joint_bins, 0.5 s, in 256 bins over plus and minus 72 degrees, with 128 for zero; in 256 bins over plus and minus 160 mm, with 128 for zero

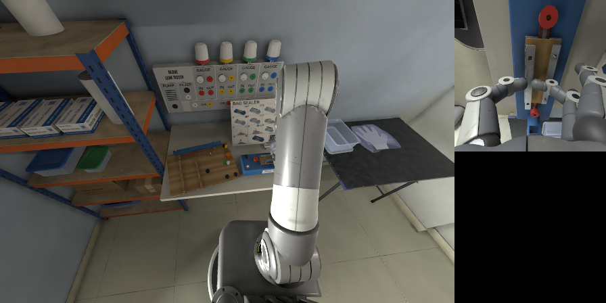R joints -6 33 -20 114 4 40 -40, 542 -107 941, 0 -5 -100, 99 13 0, 6, tips 0 -17 158, 30 94 176, 0 12 161, -30 97 176. Torso joints 821. Base. Camera 15 158 1683, 61 1 -79, 2 -100 0

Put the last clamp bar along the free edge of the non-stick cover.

129 131 130 128 130 124 128 0 128 128 128 128 128 128 128 128 128 128 128 128 128 128 128 128
